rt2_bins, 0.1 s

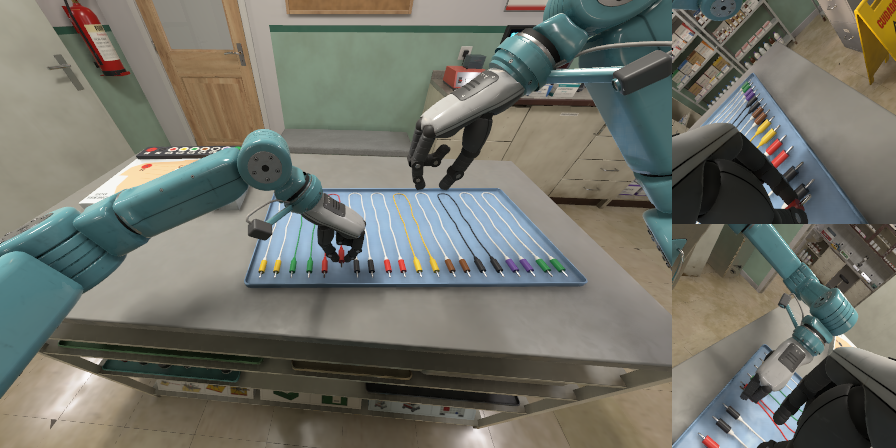R 488 -143 208, 0 0 -100, 0 100 0, 10, tips 15 28 125, 15 64 125, 6 44 74. L 473 -10 50, 2 0 -100, -1 100 0, 0, tips 15 -37 124, 16 -58 125, 7 -44 63. Base. Head 0 43. Camera 203 0 387, 73 0 -68, 0 -100 0

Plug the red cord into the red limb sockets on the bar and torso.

0 130 131 129 128 128 128 227 128 128 128 128 128 128 128 128 128 132 129 139 128 112 128 255 128 128 128 128 128 128 128 128 128 128 128 128 128 128
